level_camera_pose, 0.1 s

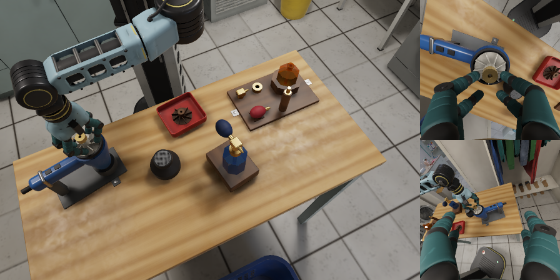R -605 413 459, 52 60 -61, -86 34 -39, 112, tips 19 -66 131, 19 66 131, -19 66 131, -19 -66 131. L -331 628 329, 0 100 0, 61 0 79, 32, tips 19 24 131, 19 -25 131, -19 -19 130, -19 20 130. Base. Camera 824, -3 89 46, 100 4 0
R349603365552560439414534461112t500500500i500500500m500500500r500500500 L417657332500600500561500579032t500500500i500500500m500500500r500500500 B500500500

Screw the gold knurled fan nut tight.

L418657333500600500548500588032i500501500m500496501r500504501
